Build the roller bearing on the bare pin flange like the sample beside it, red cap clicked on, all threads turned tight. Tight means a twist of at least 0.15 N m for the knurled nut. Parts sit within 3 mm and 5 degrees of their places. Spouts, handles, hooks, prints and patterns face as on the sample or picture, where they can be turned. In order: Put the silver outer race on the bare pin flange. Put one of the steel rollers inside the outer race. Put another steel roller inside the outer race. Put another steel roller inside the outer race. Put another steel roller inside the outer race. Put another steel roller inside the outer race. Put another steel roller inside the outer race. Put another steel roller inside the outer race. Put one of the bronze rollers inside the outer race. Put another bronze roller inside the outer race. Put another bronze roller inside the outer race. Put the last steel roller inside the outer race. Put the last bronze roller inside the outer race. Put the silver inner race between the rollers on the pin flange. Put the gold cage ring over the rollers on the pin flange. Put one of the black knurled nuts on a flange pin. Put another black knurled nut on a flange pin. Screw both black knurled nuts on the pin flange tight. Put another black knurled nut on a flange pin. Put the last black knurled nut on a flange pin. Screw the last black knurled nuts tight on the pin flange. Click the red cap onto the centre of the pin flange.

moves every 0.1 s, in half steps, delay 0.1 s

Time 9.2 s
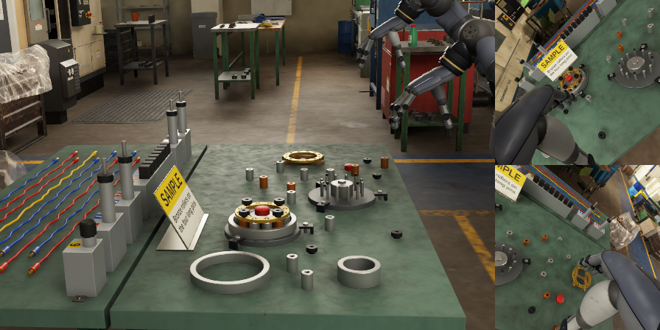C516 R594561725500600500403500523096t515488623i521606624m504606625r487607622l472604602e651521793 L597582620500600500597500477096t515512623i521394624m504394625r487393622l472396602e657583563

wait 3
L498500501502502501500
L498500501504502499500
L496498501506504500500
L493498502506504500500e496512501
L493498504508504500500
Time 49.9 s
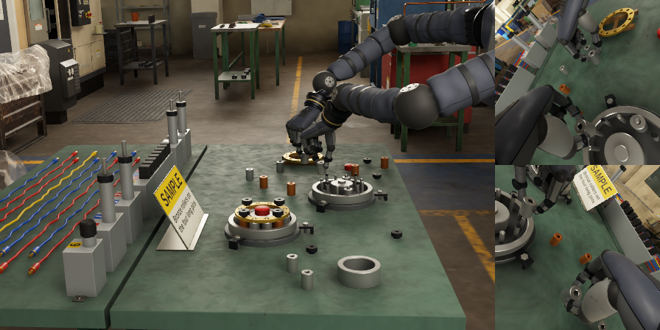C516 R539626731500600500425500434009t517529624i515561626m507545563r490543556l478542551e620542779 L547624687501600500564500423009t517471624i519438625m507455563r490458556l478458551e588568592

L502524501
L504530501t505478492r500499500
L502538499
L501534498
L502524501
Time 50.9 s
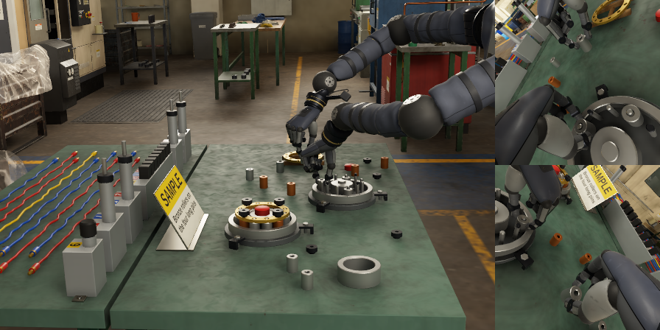C516 R540625731500600500425500434009t516529624i516561626m507545563r490543556l478542551e620541780 L547634688500600500564500423009t519471624i519438625m507455563r490457556l478458551e590573594

R542452446t500523492i504477491 L502468499t500501500i500498500
R559472425 L500446494t500502500i500497500
R566486415 L493448467500498500500t500503500i500497500e488470461
R566494413500502500500 L485460435500496500500t499507500i500492500m500501503r500501502l500501501
R565498410t505522492 L478476410500496500500t498508500i499490500m500501507r500502504l501503503
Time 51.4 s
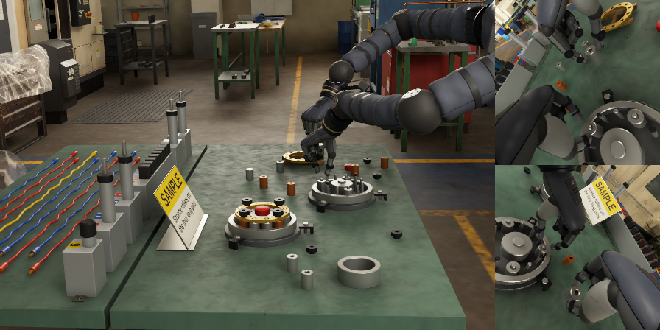C516 R554616713500600501425500434009t513529624i517561626m507545563r490543556l478542551e623538781 L546624683500600500565500424014t519474624i518435626m507455563r490457556l478458551e588567586

R565500410499502498500e477510487 L475490397500496500500t498506500i498491500m500502507r500501503l501502505
R565506410 L477498392500496500500t497503500i497495500m500501507r500501506
R563512416500502500500 L476500393500496500500m500500505
R550520433 L476500395501494498500r500501505l500499503e524484424
R534526454 L474500395r500500502e525478428
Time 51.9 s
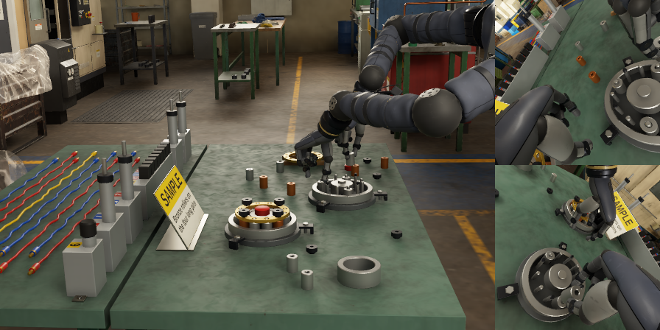C516 R571618689500600500424500436009t514529624i517561626m507545563r490543556l478542551e615545776 L539622654500600500568500427025t515481624i516425626m507457573r490459563l478461556e593564563

R517520476t505522493 L474500395500496500500r500500502l500500502
R506506493 L476502395500494500500
L476500393m500500501l500500501
L476500393498496499500l501500501
Rt505523492 L474500395500494500500
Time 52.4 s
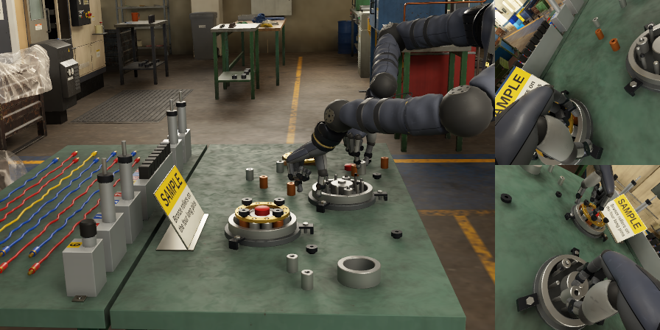C516 R574622685500600500423500436009t514529624i517561626m507545563r490543556l478542551e613547774 L532622625500600500571500430026t515482624i515425626m507457574r490460566l478460558e602560546

L474500395500494500500
L476500393l500501501e527484464
L476500395500496500500e523484469
L474500395500494500500
L476504395
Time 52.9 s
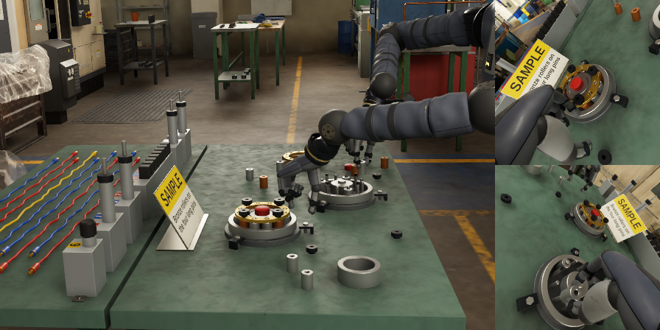C516 R574622685500600500423500436009t516529624i517561626m507545563r490543556l478542551e613547774 L525622592500600500575501434026t515482624i515425626m507457574r490460566l479461560e609557537

L478516396500496500500
L476528402500494500500
Rt505523492 L481548426498494499500
L488558455
L496540478
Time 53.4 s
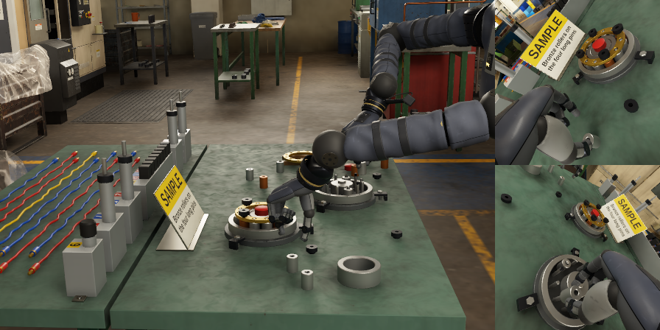C516 R574622685500600500423500436009t517529624i517561626m507545563r490543556l478542551e613547774 L520631571500600500578500437026t515482624i515425626m507457574r490460566l479461560e611563538

L499512496499498502500
hold
L502500501500500500500
hold
L500500500
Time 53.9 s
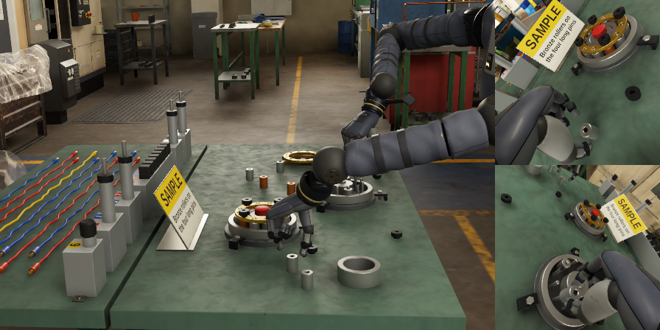C516 R574622685500600500423500436009t518529624i517561626m507545563r490543556l478542551e613547774 L519634569500600500578500437026t515482624i515425626m507457574r490460566l479461560e611563538

R500502500 L500502500t500496500i500505500
R498512499 L500510500t500495500
R498522499 L500518500
R499524498 L499520502t500495499i500506499m500500499l500500499
R499524498 L499516502t500499500i500501500m499500500l501500500
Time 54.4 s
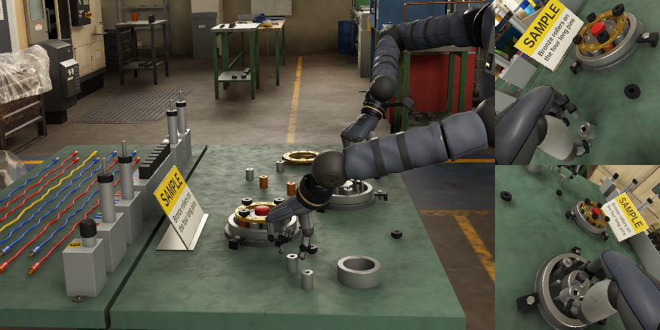C516 R574626684500600500423500436009t518529624i517561626m507545563r490543556l478542551e612549774 L519637569500600500578500437018t515477624i515430625m507457574r490460566l479461560e611565540

R502532499 Lt500496500i500506499m500500499l500500499
R502538499 Lt500501500i500498500m500500501l501500500
R501534498 Lt500501500
R501524498
R500512500t501523492
